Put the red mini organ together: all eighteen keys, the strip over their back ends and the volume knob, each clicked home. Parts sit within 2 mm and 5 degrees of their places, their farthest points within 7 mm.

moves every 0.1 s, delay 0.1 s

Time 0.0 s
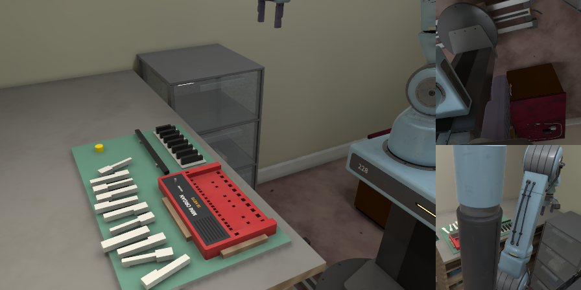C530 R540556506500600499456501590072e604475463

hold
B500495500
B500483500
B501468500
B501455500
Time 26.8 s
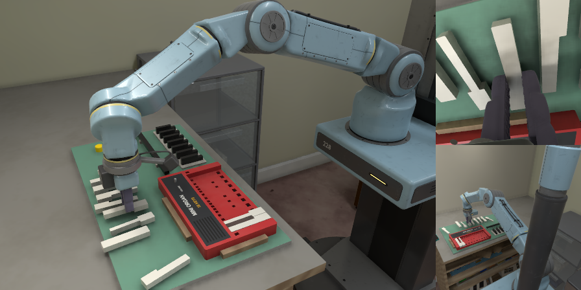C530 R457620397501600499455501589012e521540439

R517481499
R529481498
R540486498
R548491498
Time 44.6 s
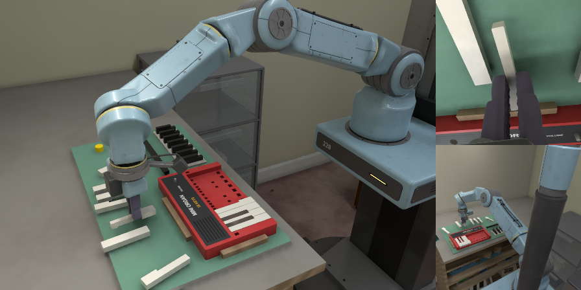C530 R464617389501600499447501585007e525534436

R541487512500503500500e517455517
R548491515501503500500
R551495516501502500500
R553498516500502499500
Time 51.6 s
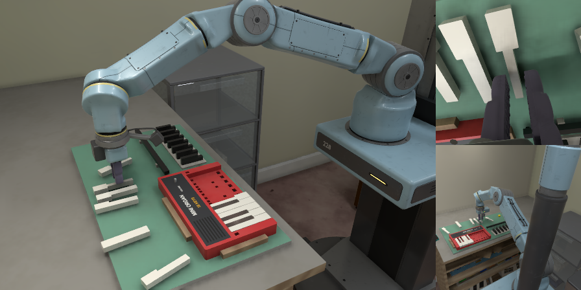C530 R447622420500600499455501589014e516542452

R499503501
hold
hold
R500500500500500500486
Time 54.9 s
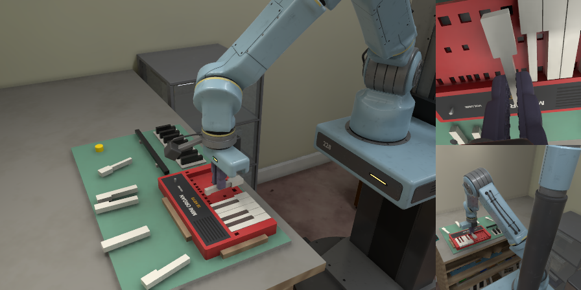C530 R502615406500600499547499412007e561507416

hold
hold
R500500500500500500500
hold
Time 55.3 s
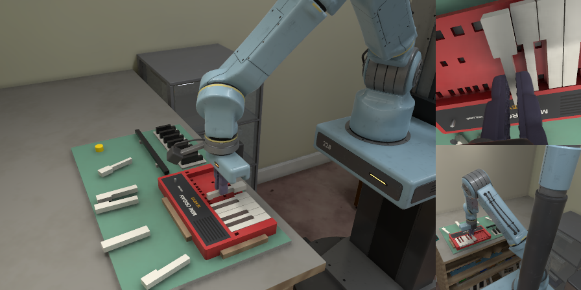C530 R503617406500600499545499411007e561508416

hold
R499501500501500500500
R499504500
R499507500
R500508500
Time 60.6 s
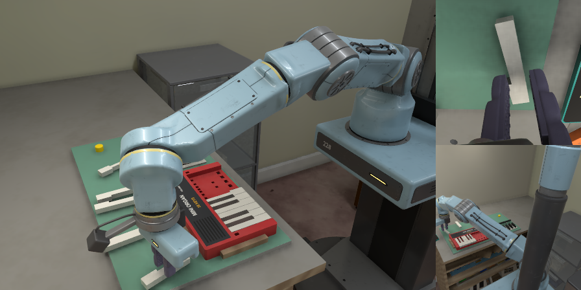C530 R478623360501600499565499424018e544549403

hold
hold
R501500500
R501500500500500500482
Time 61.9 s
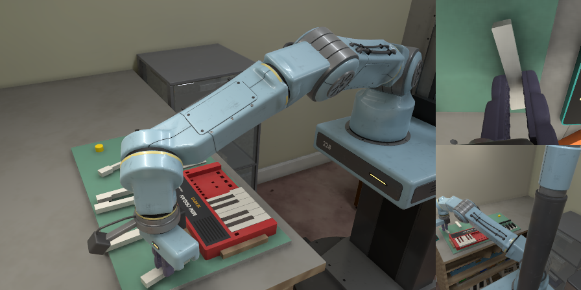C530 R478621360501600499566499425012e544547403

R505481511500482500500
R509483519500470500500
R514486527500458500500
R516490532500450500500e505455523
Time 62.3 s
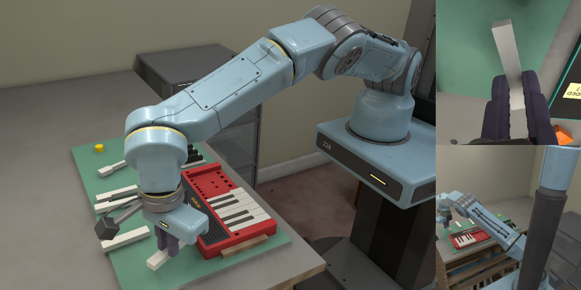C530 R481614366501600499587499450012e548532407

R517495534501446500500e501459528
R517498533501447500500
R517500533500446500500
R517500534500446500500
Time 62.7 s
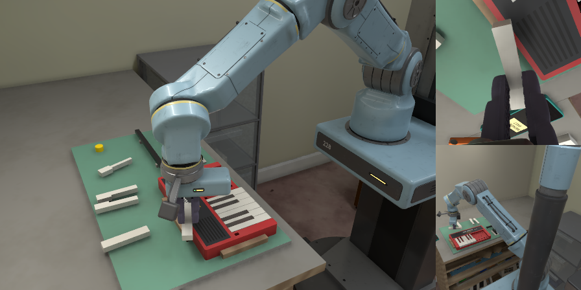C530 R489612380501600499596500527012e548516419

R517500534501445500500
R517500533501446500500
R517500532500447500500
R517500532500447499500
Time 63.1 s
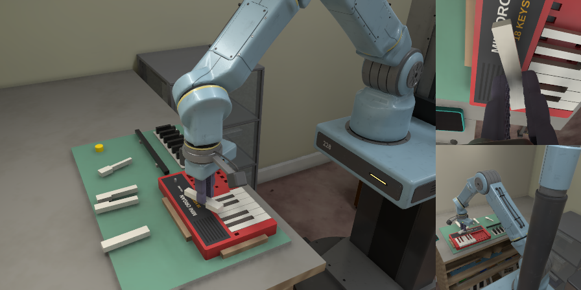C530 R496612394500600499546500589012e547506433

R516499531501449500500
R515501529501453500500
R512506522500463500500
R508511516500474500500
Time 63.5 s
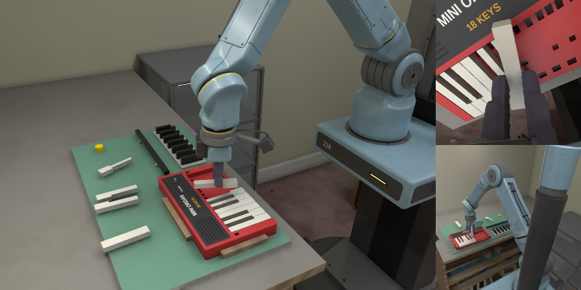C530 R503612407501600500474501597012e546501445

R505513509500485500500
R502511504501493500500
R500506501
R500502500500500500500
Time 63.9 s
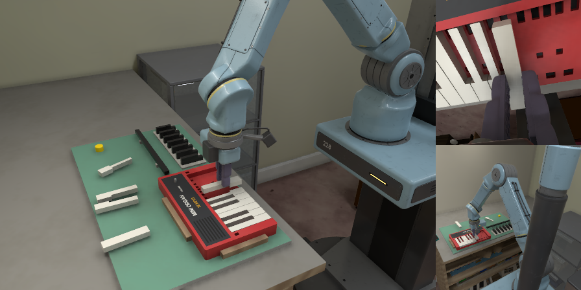C530 R505617410501600500455500589012e544502446

hold
hold
R500501500
R500503500501500500500
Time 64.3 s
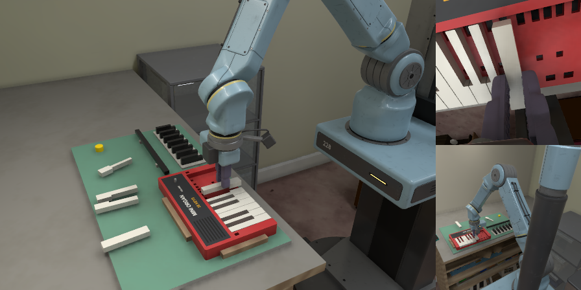C530 R505617411501600500455500589012e544503446

R500506500
R500507500
R499506500
R499504500
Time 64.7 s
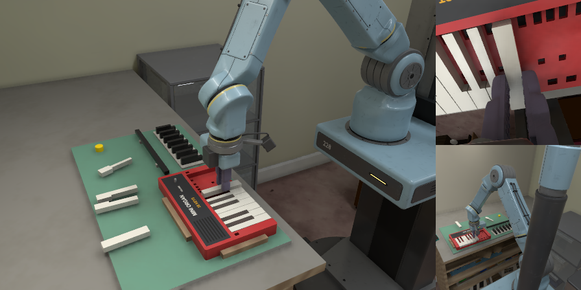C530 R505619411501600501455500589012e542504445

R500502500
hold
hold
hold
R500500500500500500510
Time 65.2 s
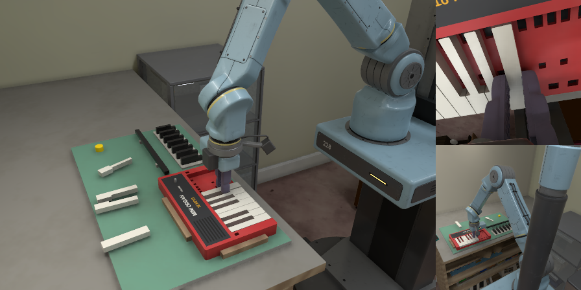C530 R505620411501600501455500589012e542504444

R500500500500500500506
hold
hold
R500498500
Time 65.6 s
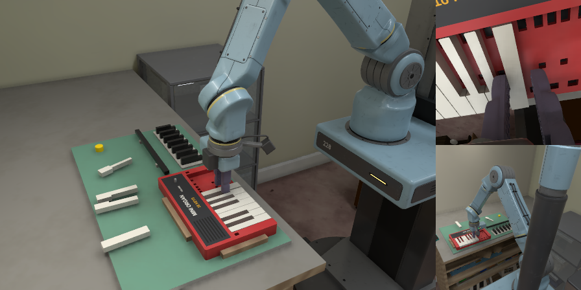C530 R505620411501600501455500589018e542504444

R500495499
R500493499e501497506
R499493500e500497506
R496496504e500498503
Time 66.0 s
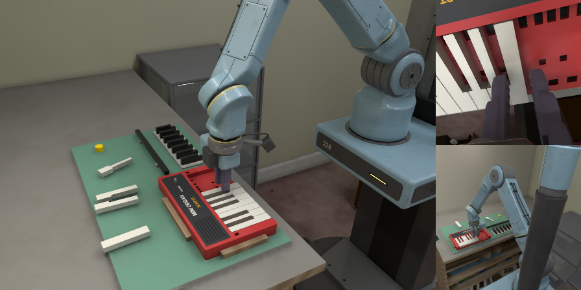C530 R505618410501600501455500589018e543503446

R493500506501500501500e499501500
R493504506502500501500e498503499
R497507503
R501508500
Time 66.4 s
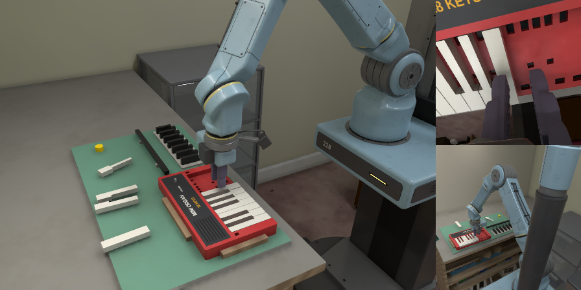C530 R503618413500600502455498589018e542504446

R501509500
R500508500
hold
hold
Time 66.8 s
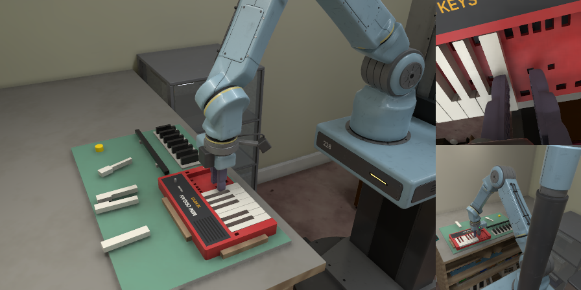C530 R503620412499600502455498589018e541505445

R500500500
R499493500
R493486500
R485484500
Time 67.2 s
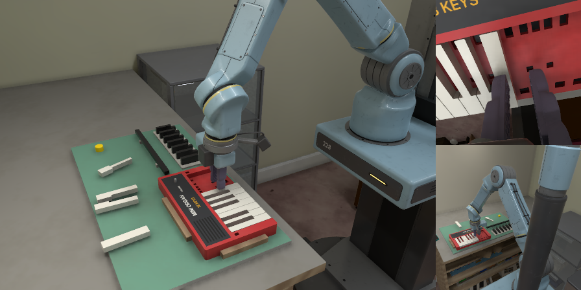C530 R502617412500600502455498589018e542504446

R472487500
R461490500499500500500
R452493500
R448497500
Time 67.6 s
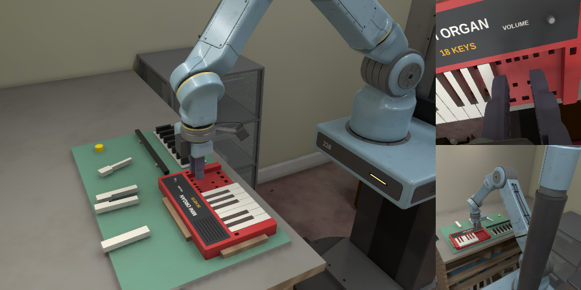C530 R486612412500600501455499589018e537508449

R448500500499500499500
R449501500
R451504500499500500500
R454509499
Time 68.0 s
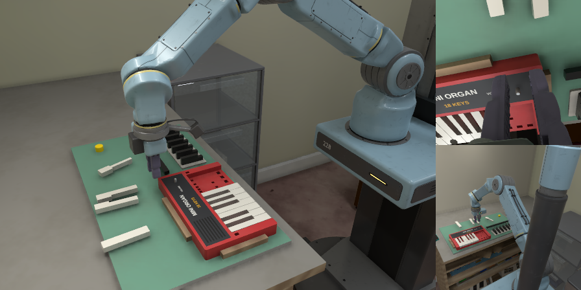C530 R464613413501600500455500589018e526523448

R463513499499500500500
R473514499
R485513500
R493510500
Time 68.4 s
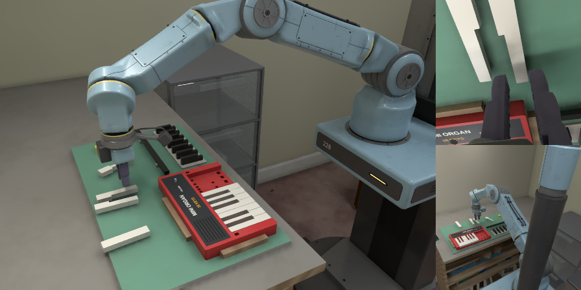C530 R452618413502600499455501589018e520536447

R498506500
hold
hold
hold
R500503499
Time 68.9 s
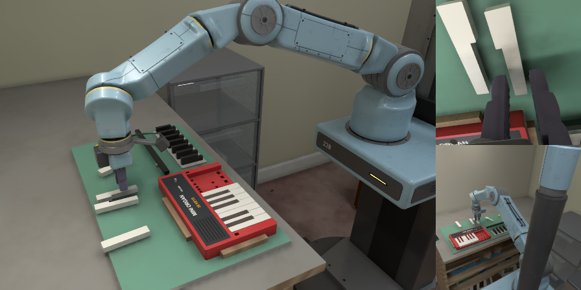C530 R451620413501600499455501589018e519539446

R499507499
R499508500
R499506501
R500503501
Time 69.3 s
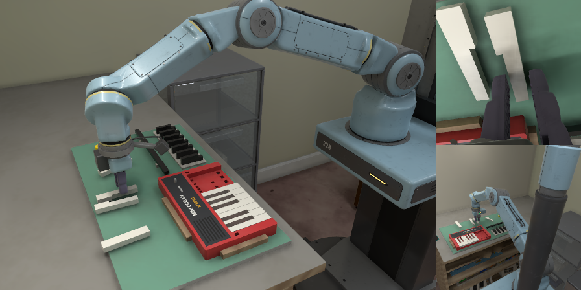C530 R451623413501600499455501589018e518541446

R500501501
hold
hold
R500500500499500500482
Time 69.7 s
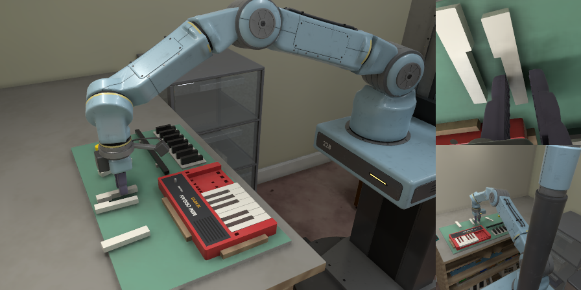C530 R451623413501600499455501589018e518541446

hold
hold
hold
hold
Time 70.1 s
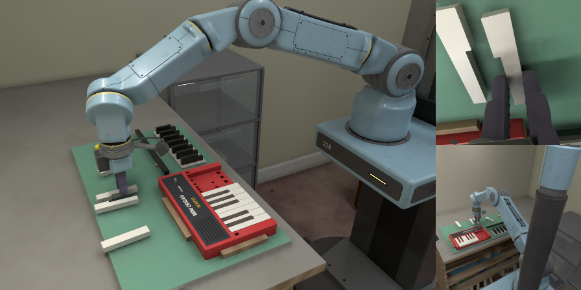C530 R451623413501600498455502589012e518540447

hold
R500497500
R500492500
R501486500500502500500
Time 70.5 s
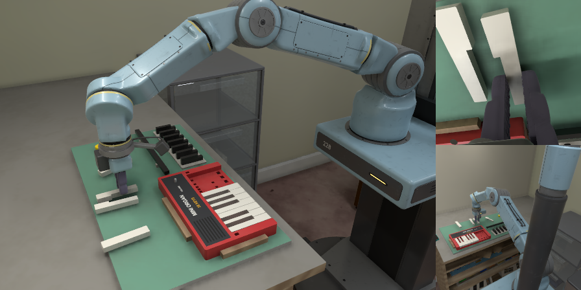C530 R451622413501600498455502589012e518540447

R504483500500507500500
R511482500500519500500
R517482501501532500500
R521486501501540500500e516471498
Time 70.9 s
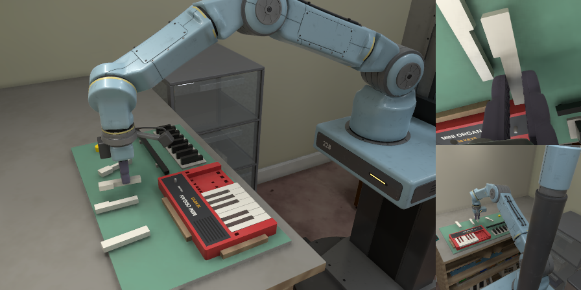C530 R455614413501600499482501598012e523530446

R523491501500544500500
R525495502500547499500
R526498501500549499500
R527500501500551500500
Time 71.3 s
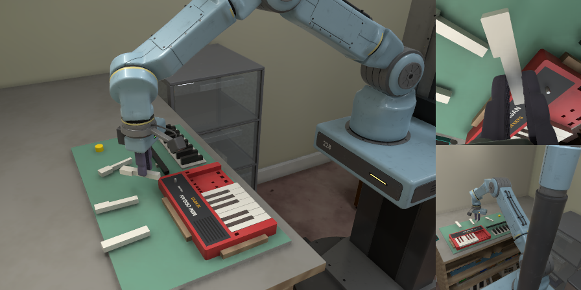C530 R466611413501600499549500587012e530519443

R527500501500553500500
R528499501500553499500
R529500501500555499500
R529500501500556500500
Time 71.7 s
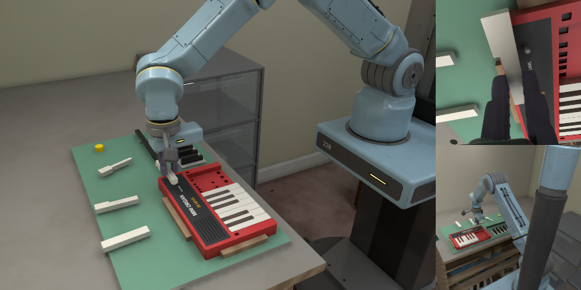C530 R478611414501600499597499524012e540511436

R529500501500556500500
R530500502500558499500
R530500501500556499500
R527501501501551500500
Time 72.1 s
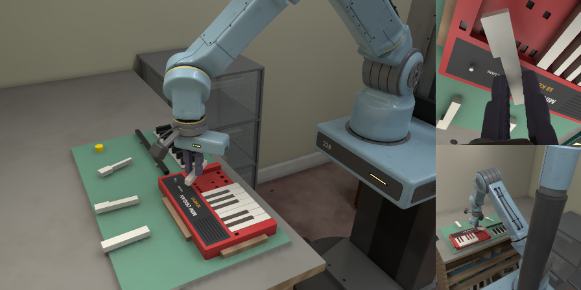C530 R491611414501600499583499444012e551506427

R522506501501542500500e517497485
R515511501500530500500
R508513501500518500500
R505511500500508500500
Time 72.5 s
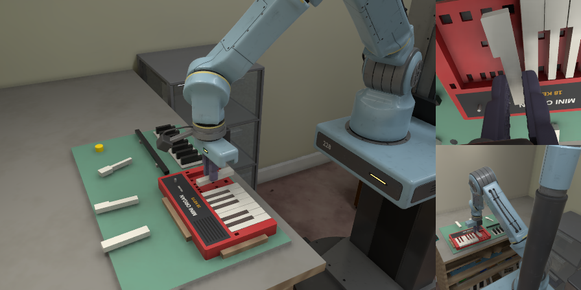C530 R498615415501600500547500412012e556507421

R501506500500502500500
hold
hold
R500500500
hold
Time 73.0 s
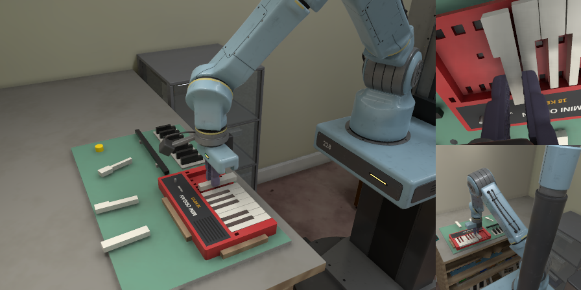C530 R498617415501600500545500411012e556507421

R500501500499500500500
R500503500
R500505500499500500500
R500508499
R500507500
